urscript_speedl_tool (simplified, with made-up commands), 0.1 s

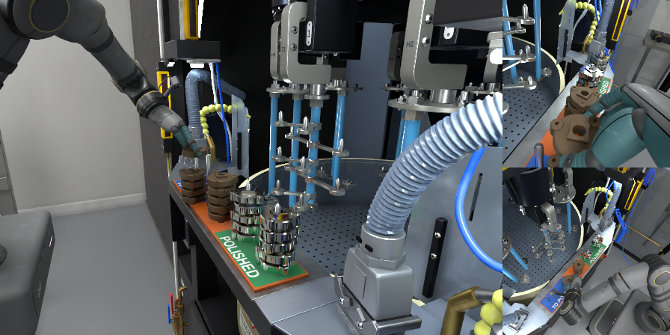R -123 166 688, 50 84 21, 39 0 -92, 31, tips 12 10 105, 13 69 105, 6 37 54. Base. Camera 1163, 0 29 96, 100 -1 0

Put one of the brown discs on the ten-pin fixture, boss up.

speedl(in_tool([0.135, 0.179, 0.072, 0.23, -0.03, -0.35]), a=5)
rq_move(205)
set_thumb([0.000, 0.000, 0.000])
set_index([0.000, 0.000, 0.000])
set_middle([0.000, 0.000, 0.000])
set_base([0.000, 0.000, 0.00])
